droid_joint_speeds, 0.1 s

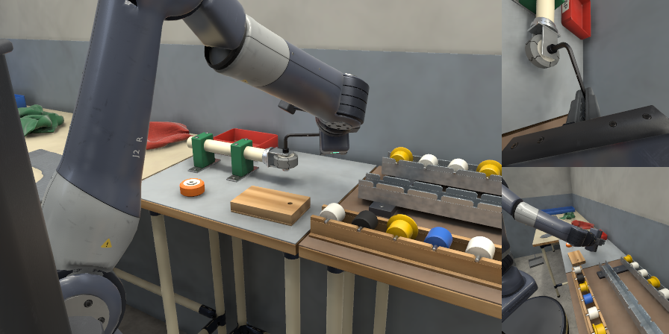R joints 64 30 89 75 45 -12, 437 -433 108, 85 -19 -50, 49 -11 87, 5. Torso joints 320. Base. Camera -385 -153 384, 92 -14 -37, -16 -99 -5

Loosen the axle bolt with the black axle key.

[0.02, 0.11, -0.21, -0.28, 0.24, 0.13, 1.00, 0.000, 0.000, 0.000, 0.00]
